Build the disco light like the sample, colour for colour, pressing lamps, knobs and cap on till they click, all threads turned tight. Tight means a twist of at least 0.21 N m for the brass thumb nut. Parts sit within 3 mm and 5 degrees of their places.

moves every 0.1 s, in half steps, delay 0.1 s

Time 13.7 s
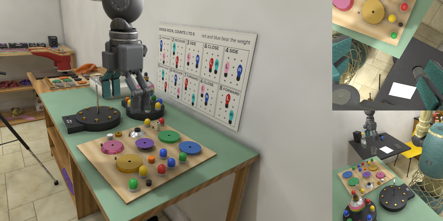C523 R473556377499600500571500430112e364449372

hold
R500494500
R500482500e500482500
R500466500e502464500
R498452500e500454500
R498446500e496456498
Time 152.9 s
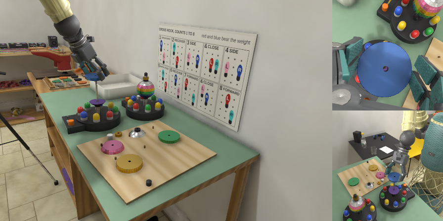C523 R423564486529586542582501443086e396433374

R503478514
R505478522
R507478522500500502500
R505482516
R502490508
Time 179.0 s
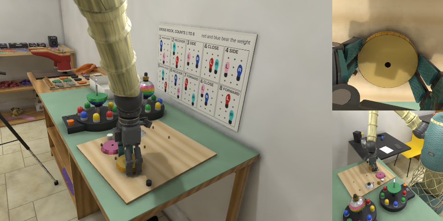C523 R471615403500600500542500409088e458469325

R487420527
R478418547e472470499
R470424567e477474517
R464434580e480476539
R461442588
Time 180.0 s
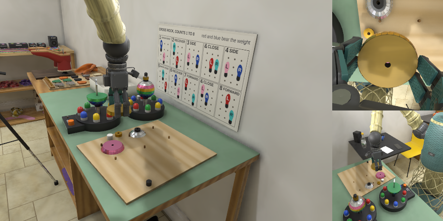C523 R454584442500600499542499409088e445456346

R455454596e476490567
R457456596e476492567
R459454596e474494567
R457454596e472496567
R455456596e472498567
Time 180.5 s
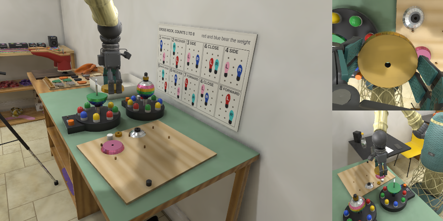C523 R442571470500600499542499409088e439454365

R457460596
R459468592
R464478578
R471484563e484510545
R482492539e495510528
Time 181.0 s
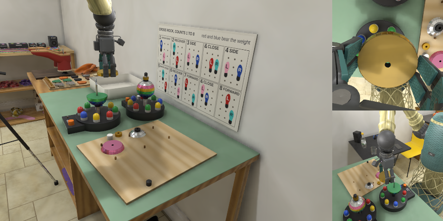C523 R433564490500600499542499409088e431455382

R491498520e497504514
R496498508e500500504
R498498502
hold
hold
R485504487
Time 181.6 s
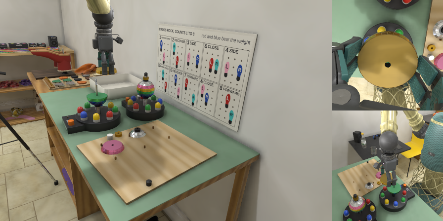C523 R432564493500600500542499409088e431455384

R467508472
R458510466
R460512466
R471516476
R485518487500500502500
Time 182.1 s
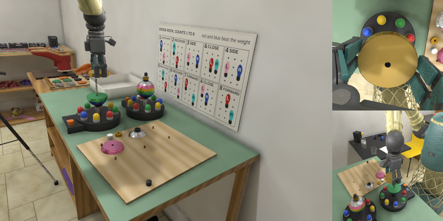C523 R423567486501600500542500409088e427451381

R494516494
R498512498
R500510500
R498510500
Re506506500
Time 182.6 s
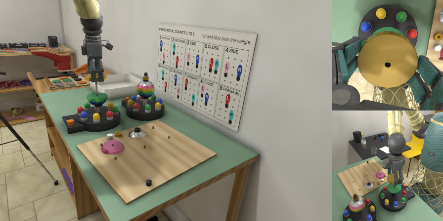C523 R422571485500600500542500409088e428452382

R500502500
hold
hold
R498516500
R498532500
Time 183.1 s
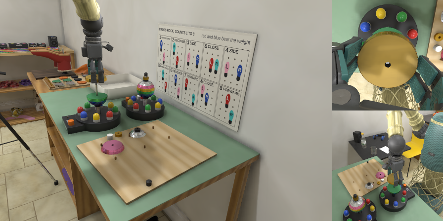C523 R422572485500600500542500409088e428453382

R500534500
R500522502
R498510500
R498508500
hold
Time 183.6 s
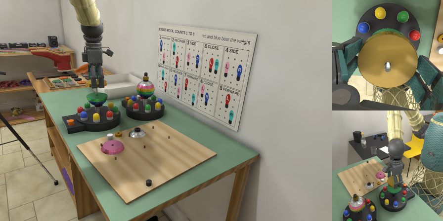C523 R422577485500600500542500409088e429454385

hold
hold
hold
hold
R500498500
hold
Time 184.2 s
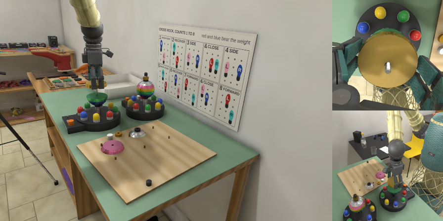C523 R422578485500600500542500409088e429454385

hold
hold
R498538502e507514518
R498570500e510526535
R500564502e506522530
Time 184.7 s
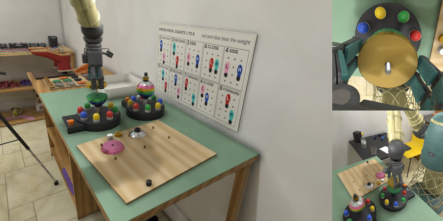C523 R422585485500600500542500409088e430457388

R500532500e503510514
R498506500e500502504
Re500500502
hold
R500500500
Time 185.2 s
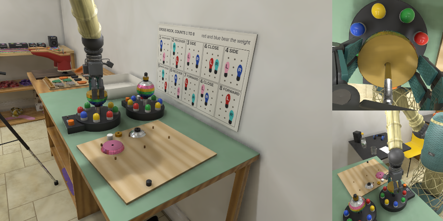C523 R422589485500600500542500409088e430458390

hold
hold
R500500500500500500519
hold
hold
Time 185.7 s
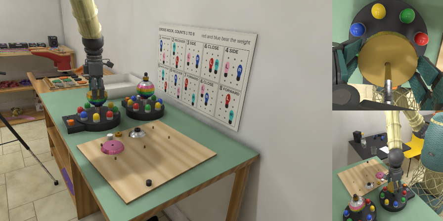C523 R422589485500600500542500409104e430458390

hold
R500486500
R502462498
R514446493500504500500
R533446482500514500500e504482456
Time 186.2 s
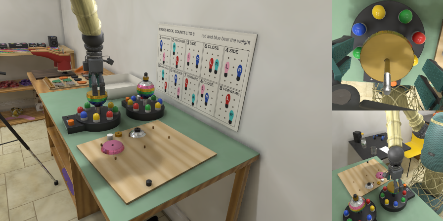C523 R423583484500600500541500409107e430455386

R554464471500522500500e510486454
R572490464500530500500e514492461
R578514458500534500500e518498471
R578528456498536500500e517504477
R573536450498536500500e515504479
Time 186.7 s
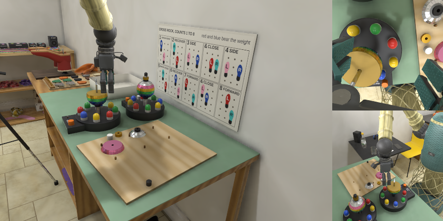C523 R441581474499600500515500401107e434454377

R567540445500536498500e513502481
R555540437500536498497
R542542428500536498500
R524542419500534500500
R510540414500534500500e491484476
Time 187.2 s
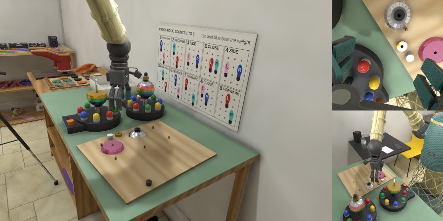C523 R454593456500600500481500402104e435453370

R501538412498536500500e485482479
R493538411498536500500e481480485
R488542415498536500500e478482493
R490546419498534498500e480488505
R494546432498530500500e485494511
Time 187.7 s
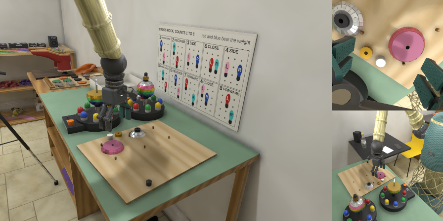C523 R452605431500600500448500415104e431449367

R494534454500522500500e491498514
R497520476500512500500e495500512
R497508490e498500508
R498502498498502500500e500502502
hold
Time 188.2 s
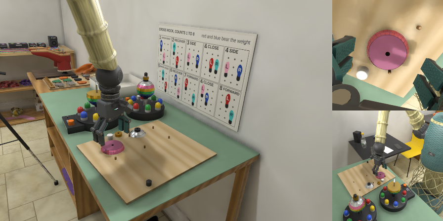C523 R452609426500600500441500420104e430448369

hold
hold
R500510500500488500496
R500522500500478500500
R500526500500476500500
R500526500500476500496
